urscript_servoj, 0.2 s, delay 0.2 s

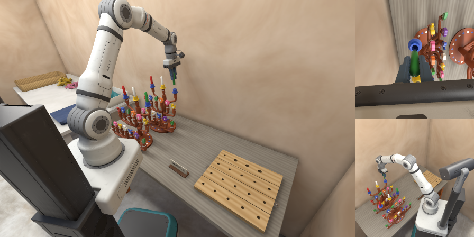R joints 18 31 84 0 64 100, 624 -185 352, 1 -1 -100, -89 46 -1, 15. Torso joints 594. Base. Camera -350 -426 667, 82 20 -53, 19 -98 -8
servoj([0.3148, 0.5474, 1.4660, -0.0055, 1.1171, 1.7370])
rq_move(220)
set_torso([0.594])
set_base([0.000, 0.000, 0.0000])

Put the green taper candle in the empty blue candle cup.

servoj([0.3148, 0.5724, 1.5048, -0.0058, 1.0538, 1.7372])
rq_move(255)
set_base([0.000, 0.000, 0.0003])
